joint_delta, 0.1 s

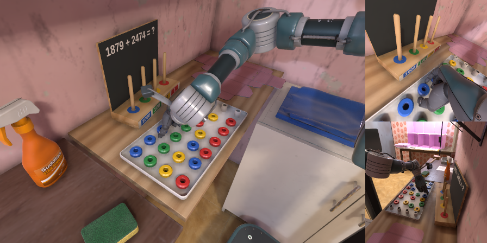R joints 80 3 -109 96 -136 98 -17, 513 97 19, 30 21 -93, 56 -83 0, 27, tips 15 17 124, 15 76 125, 6 44 74, -10 40 66, -22 39 60. Torso joints 689. Camera 170 425 457, 48 -59 -65, -74 -67 6

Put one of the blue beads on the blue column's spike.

R500499499499500500500487t500511500i500489500m500500500r500500500l500500500
